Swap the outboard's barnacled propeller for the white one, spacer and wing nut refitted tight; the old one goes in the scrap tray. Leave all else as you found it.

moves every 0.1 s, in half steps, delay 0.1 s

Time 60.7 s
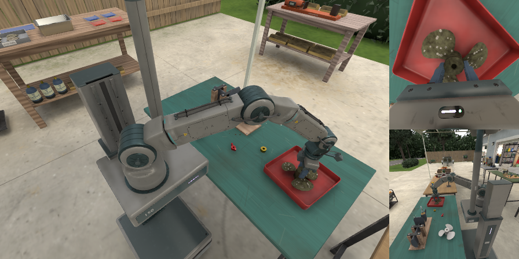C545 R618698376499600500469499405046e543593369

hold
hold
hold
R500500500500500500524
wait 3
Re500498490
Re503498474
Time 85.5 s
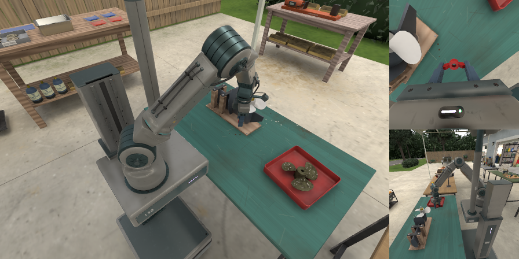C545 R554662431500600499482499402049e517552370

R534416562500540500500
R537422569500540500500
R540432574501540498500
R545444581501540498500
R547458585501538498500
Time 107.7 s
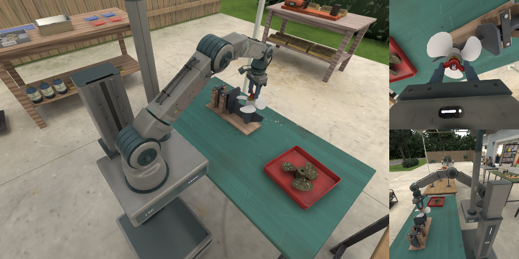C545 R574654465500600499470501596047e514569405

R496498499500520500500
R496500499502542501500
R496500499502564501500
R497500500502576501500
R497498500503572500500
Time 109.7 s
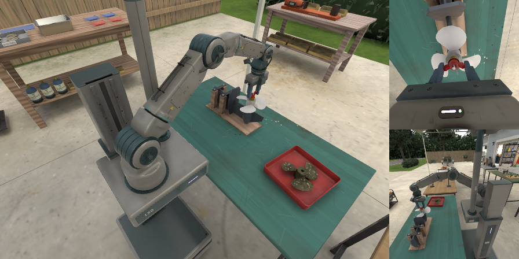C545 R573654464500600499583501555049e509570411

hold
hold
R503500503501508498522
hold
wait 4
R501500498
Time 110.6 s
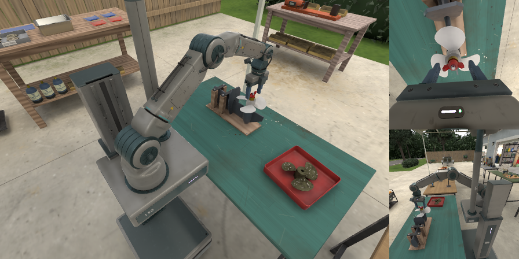C545 R574654465500600499585500553070e509570411

hold
R500492497
R498482499
R498464499
R498448499501500498500
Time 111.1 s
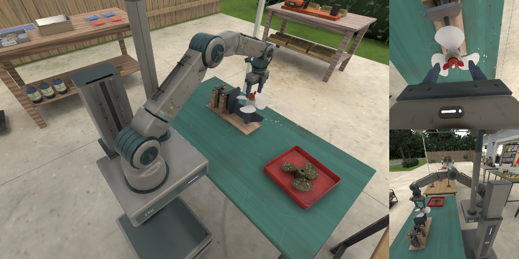C545 R574651465500600500585500552070e508568410

R494438495507500495500
R489436491513500487500
R481436482518500481500e441416459
R472434474522500477500
R463444467523500475500
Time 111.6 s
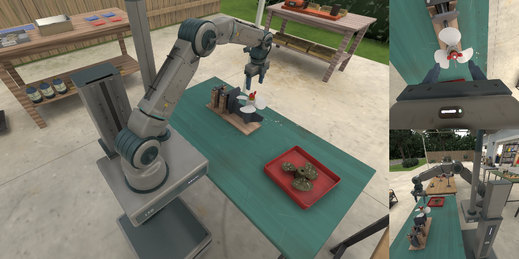C545 R570635462513599511584483551070e497551402

R458462460523500475500
R462486464518500481500
R472508474513498487500
R483518486
R494514492503500497500
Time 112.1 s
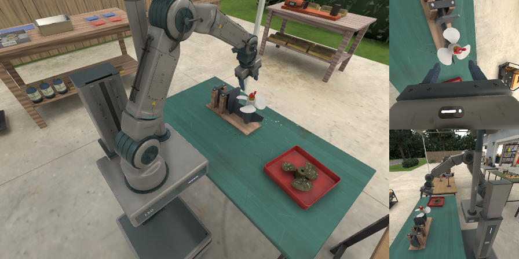C545 R562632454527593525580464548070e485538389

hold
hold
hold
hold
hold
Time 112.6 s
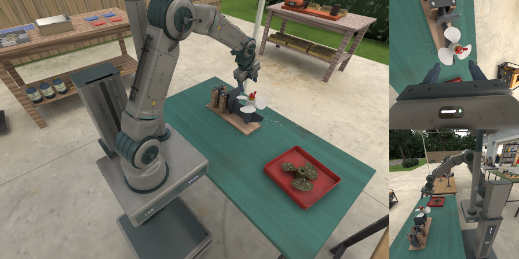C545 R562632454528593525580463547070e485538389

hold
hold
hold
hold
hold
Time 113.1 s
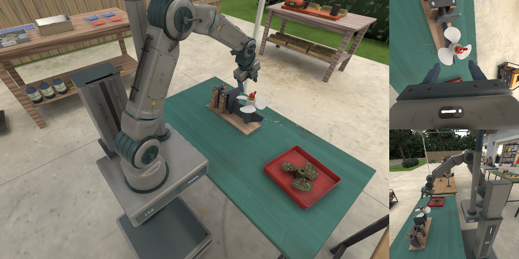C545 R562632454528593525580463547070e485538389

hold
hold
hold
hold
hold
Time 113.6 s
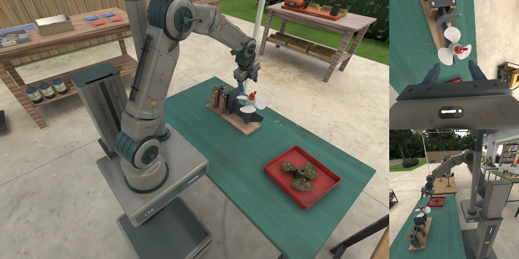C545 R562632454528593525580463547070e485538389

done
